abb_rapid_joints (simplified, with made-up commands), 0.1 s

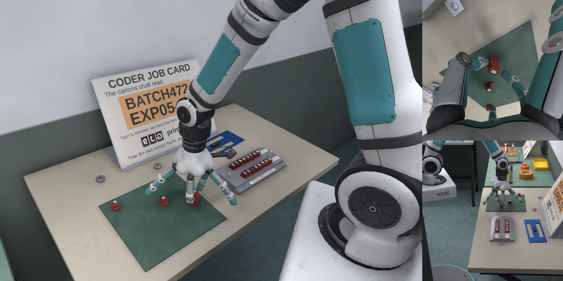R joints 15 21 129 0 30 -88, 443 -102 47, 0 0 -100, 29 96 0, 97, tips 0 -27 147, 112 -36 129, 15 21 147, -69 95 129, -112 -36 129. Torso joints 701. Camera 174 427 604, 33 -77 -55, -90 -43 6
MoveAbsJ [15.0,20.7,129.5,-0.2,29.9,-88.0], v10, fine, tool0;
g_MoveTo 97.3;
Set_thumb [0.0,-26.5,146.5];
Set_index [111.7,-36.2,129.4];
Set_middle [15.4,21.1,146.6];
Set_ring [-68.7,95.2,129.5];
Set_little [-111.7,-36.2,129.4];
Set_torso [700.9];

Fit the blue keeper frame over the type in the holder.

MoveAbsJ [15.0,20.5,129.4,-0.2,30.3,-88.1], v20, fine, tool0;
Set_thumb [0.0,-26.6,146.5];
Set_index [111.9,-36.3,129.2];
Set_middle [15.7,20.7,146.3];
Set_ring [-68.8,95.4,129.3];
Set_little [-112.0,-36.3,129.2];
